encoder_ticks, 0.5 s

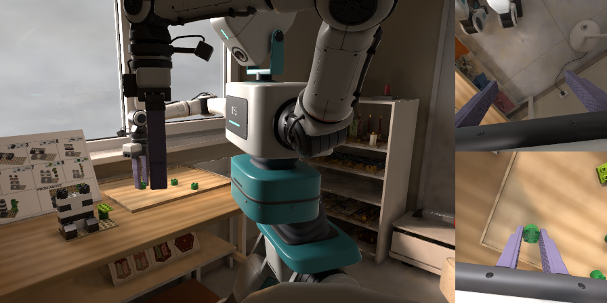R joints 77 82 -84 104 86 -84 -114, 396 -449 66, 0 0 -100, -69 -72 0, 30. L joints -18 132 42 114 -47 88 -135, 355 260 316, 0 0 -100, 0 100 0, 128. Torso joints 307. Base. Camera 369 811 467, -24 -95 -22, -97 24 0
2919,2978,1096,3233,3031,1098,754,30,1841,3552,2521,3342,1510,3044,512,128,307,0,0,2048

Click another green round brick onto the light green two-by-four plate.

3026,2761,1068,3147,3052,1018,995,21,1842,3552,2522,3340,1512,3046,511,128,306,0,0,2048
